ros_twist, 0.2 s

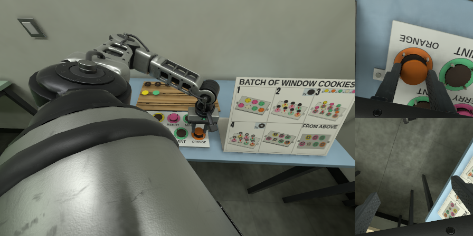R 305 -152 400, 0 0 -100, 0 100 0, 110. L 332 274 44, 0 0 -100, -81 58 0, 39. Base. Head 57 50. Camera 82 65 498, 35 54 -77, 84 -54 0

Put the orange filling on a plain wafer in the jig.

right_twist: {linear: {x: 0.000, y: 0.000, z: 0.000}, angular: {x: 0.00, y: 0.00, z: 0.00}}
right_gripper: {position: 0.110}
left_twist: {linear: {x: 0.004, y: -0.003, z: -0.021}, angular: {x: 0.00, y: 0.00, z: 0.00}}
left_gripper: {position: 0.037}
cmd_vel: {linear: {x: 0.000, y: 0.000}, angular: {z: 0.00}}
head: {pan: 0.00, tilt: 0.00}
